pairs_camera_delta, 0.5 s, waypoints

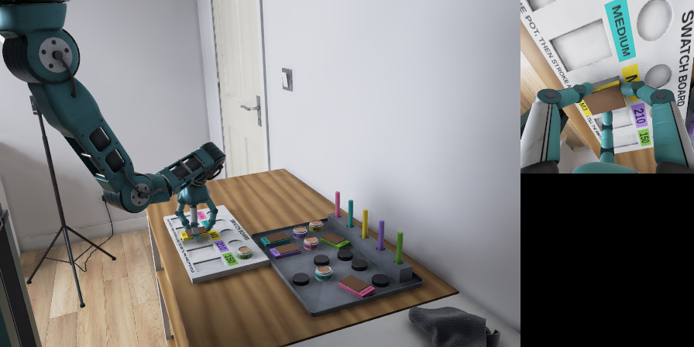R -185 166 1315, 6 95 32, 89 10 -45, 49, tips 0 -33 152, 28 16 152, -29 17 152. Base. Camera 618, -6 -94 -32

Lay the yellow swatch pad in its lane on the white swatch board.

position x=+2 y=+8 z=+4 rotation rx=+0.2 ry=+1.1 rz=-0.1 grip=-14 thumb thumb_x=+0 thumb_y=+13 thumb_z=-5 index index_x=-14 index_y=-8 index_z=-5 middle middle_x=+17 middle_y=-12 middle_z=-7 | base forward=+0 left=+0 turn_left=+0.0
